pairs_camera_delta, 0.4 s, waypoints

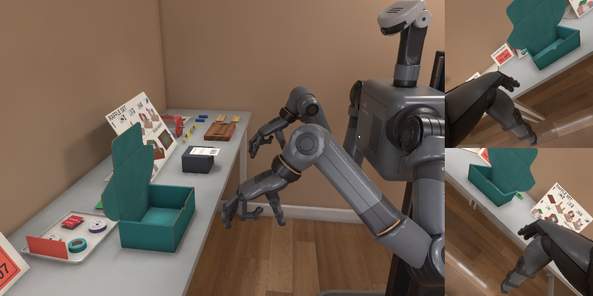R 165 20 1256, 2 93 36, -100 0 5, 96, tips 17 -13 122, 29 106 124, 6 107 125, -13 40 67. L 73 162 798, 2 93 36, 100 0 -5, 96, tips 17 13 122, 29 -106 123, 6 -107 125, -13 -40 72. Base. Camera 622, -2 -93 -36

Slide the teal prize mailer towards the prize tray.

R: position x=+0 y=+0 z=+0 thumb thumb_x=+0 thumb_y=+0 thumb_z=+0 ring ring_x=+0 ring_y=+0 ring_z=+0 | L: position x=-7 y=+0 z=+7 grip=-2 thumb thumb_x=+0 thumb_y=-9 thumb_z=+3 index index_x=+0 index_y=+4 index_z=+2 middle middle_x=+0 middle_y=+5 middle_z=+1 ring ring_x=+0 ring_y=+0 ring_z=-6
